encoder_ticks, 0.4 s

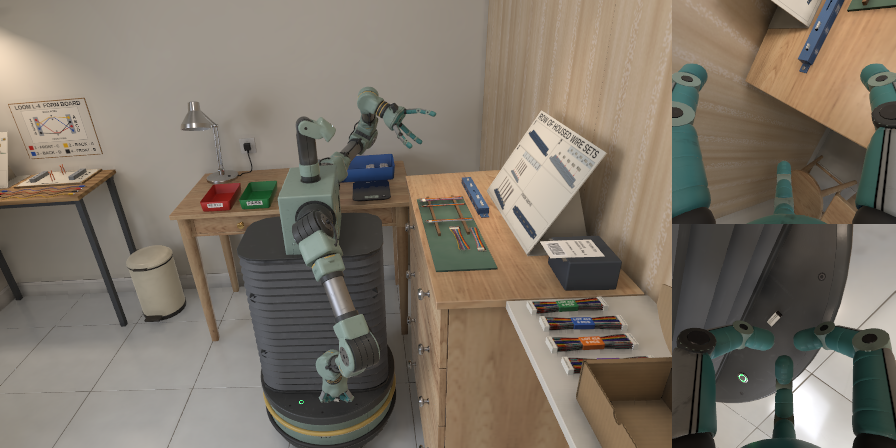R joints 32 46 -135 104 -12 -41 -124, 60 -221 306, 0 33 -94, 1 -94 -33, 21, tips 0 -19 133, 16 10 133, -16 10 132. L joints 103 65 -38 130 -119 108 -98, 407 246 1109, 77 -40 -49, -56 -79 -25, 142, tips 0 82 147, 71 -41 147, -71 -41 147. Torso joints 146. Base. Camera 228 -1411 1588, -9 89 -45, 99 5 -9
2409,2568,514,3227,1910,1583,639,21,0,-19,133,16,10,133,-16,10,132,3221,2789,1618,3525,698,3279,929,142,0,82,147,71,-41,147,-71,-41,147,146,0,0,2048

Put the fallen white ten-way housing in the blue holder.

2363,2516,558,3209,2033,1500,583,21,0,-19,133,15,10,133,-16,10,132,3221,2789,1618,3524,698,3279,929,142,0,82,147,71,-41,147,-71,-41,147,146,0,0,2048
